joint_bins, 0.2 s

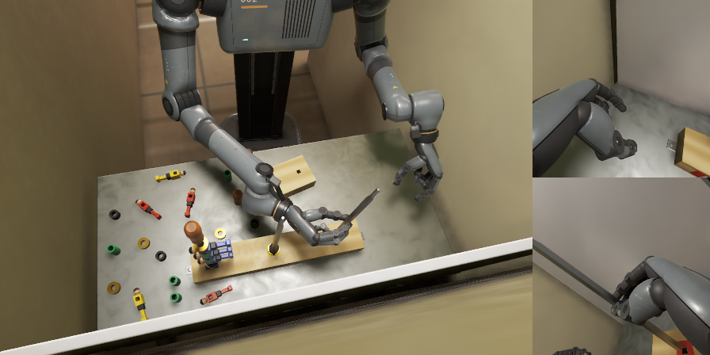R joints 17 12 -31 95 86 -21 25, 576 121 208, -6 100 3, 100 6 5, 4, tips 17 36 124, 24 57 125, 6 56 124, -14 43 56. L joints -18 22 1 132 10 -71 73, 482 337 150, 38 -43 -82, -63 -77 12, 32, tips 17 -13 123, 27 -80 125, 6 -44 75, -13 -40 66. Torso joints 615. Camera 770 -117 949, -40 8 -91, 10 99 4

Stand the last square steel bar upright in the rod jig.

129 127 129 126 130 127 126 0 128 128 128 128 128 128 128 128 128 128 128 128 129 128 128 127 128 128 128 85 128 128 128 128 128 128 128 128 128 128 128 128 128
